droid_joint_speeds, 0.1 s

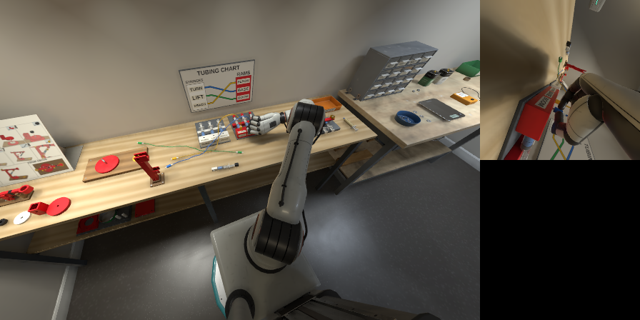R joints 41 62 67 25 120 107, 699 -207 922, 81 50 -30, -53 85 0, 0, tips 25 52 154, 26 79 157, 9 64 89, -14 61 79, -31 59 72. Torso joints 532. Base. Camera 9 127 1589, 55 -22 -81, -37 -93 0

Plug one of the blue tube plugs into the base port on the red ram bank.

[0.00, 0.02, -0.02, 0.00, 0.00, 0.00, 1.00, 0.000, 0.000, 0.000, 0.000, 0.000, 0.000, 0.000, 0.000, 0.000, 0.000, 0.000, 0.000, 0.000, 0.000, 0.000, 0.000, 0.000, 0.000, 0.00]
